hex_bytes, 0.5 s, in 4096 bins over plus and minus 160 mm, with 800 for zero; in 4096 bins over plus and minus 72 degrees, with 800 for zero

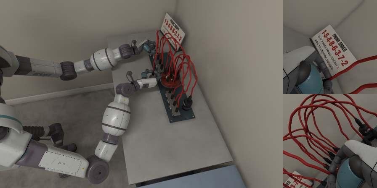R 77 876 721, 27 24 93, 94 13 -31, 0, tips 23 45 133, 27 71 136, 9 56 79. L 123 927 973, 95 24 -18, -15 -15 -98, 0, tips 23 -46 133, 27 -71 136, 9 -56 79. Base. Camera 1835, 0 85 53, 100 0 0

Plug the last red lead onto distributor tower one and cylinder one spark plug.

800800800800800800FF08008008008008008008008008006987C9842800800800FFB8157B07C98148507CA800800800800800800
